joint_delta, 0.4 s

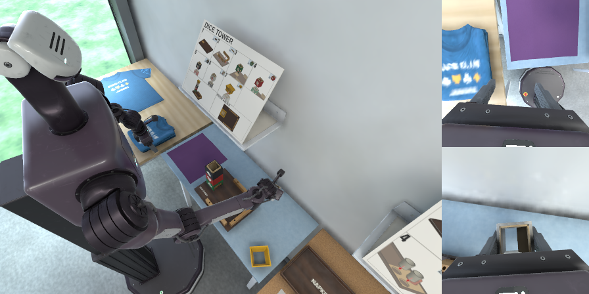R joints 19 -5 4 58 -11 -48 -17, 636 -143 71, 47 21 -86, 40 -92 0, 59. L joints -45 -3 38 129 -68 -58 40, 213 335 145, 21 0 -98, 0 -100 -1, 82. Torso joints 922. Base. Camera 188 -469 1089, 28 53 -80, 88 -47 -1

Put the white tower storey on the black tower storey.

R335479399795611380525487 L502501500500497498503500 B500500500
